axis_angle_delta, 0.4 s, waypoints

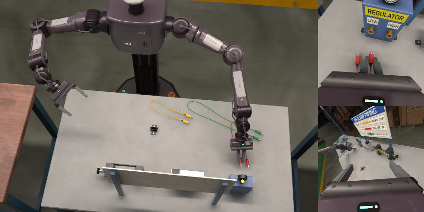R 508 -244 324, 45 81 -39, 73 -58 -36, 110. L 617 600 43, 64 10 -76, 15 -99 0, 13. Base. Camera 1275 249 1954, -44 -5 -90, -10 100 -1

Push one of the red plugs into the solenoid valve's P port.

right position: -0.2 0.0 0.1; rotation: 0.44 -0.90 -0.06 0.1
left position: -1.2 -7.5 4.2; rotation: -0.11 -0.05 -0.99 3.3; gripper: 0.0
base: 0.0 0.0 0.0
